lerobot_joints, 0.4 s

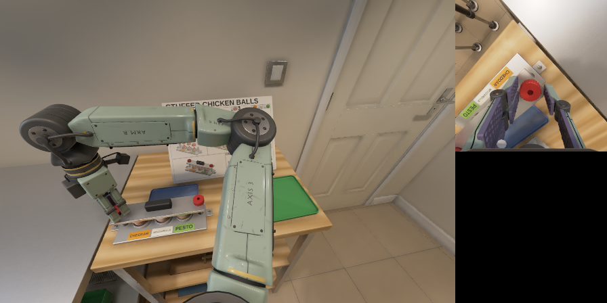R joints 26 111 -74 115 -64 95 138, 549 245 88, 0 0 -100, 70 71 0, 39. Torso joints 592. Base. Camera 242 -14 476, 79 -13 -60, -17 -99 0
{"j1.pos": 25.7, "j2.pos": 110.5, "j3.pos": -73.6, "j4.pos": 115.2, "j5.pos": -64.2, "j6.pos": 95.1, "j7.pos": 138.2, "grip.pos": 33, "t1.pos": 592.1, "forward.pos": 0.0, "left.pos": 0.0, "turn_left.pos": 0.0}

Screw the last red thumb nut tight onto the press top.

{"j1.pos": 23.5, "j2.pos": 104.7, "j3.pos": -70.3, "j4.pos": 115.3, "j5.pos": -67.7, "j6.pos": 100.9, "j7.pos": 89.8, "grip.pos": 33, "t1.pos": 592.5, "forward.pos": -0.1, "left.pos": 0.0, "turn_left.pos": 0.0}
